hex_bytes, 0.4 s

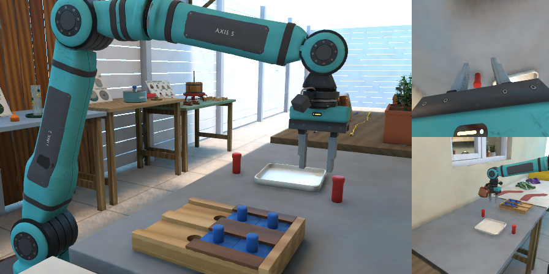R 229 195 702, 0 100 0, -87 0 49, 44. Camera 304, 0 19 98, 100 0 0

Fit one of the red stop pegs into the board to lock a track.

4CA6E189880080080098B
